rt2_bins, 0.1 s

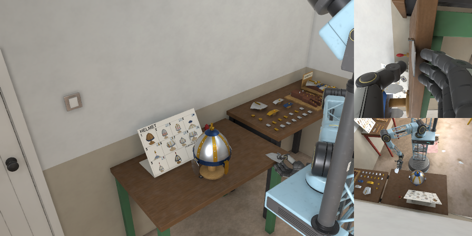R 519 -333 2, 100 0 -7, -7 0 -100, 26, tips 0 -26 176, 30 23 178, 0 23 178, -30 23 178. Base. Camera -408 1005 1200, 73 -48 -49, -57 -82 -6

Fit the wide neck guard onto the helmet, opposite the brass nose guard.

0 128 128 128 127 128 128 218 128 130 128 128 126 128 128 126 128 128 126 128 128 128 128
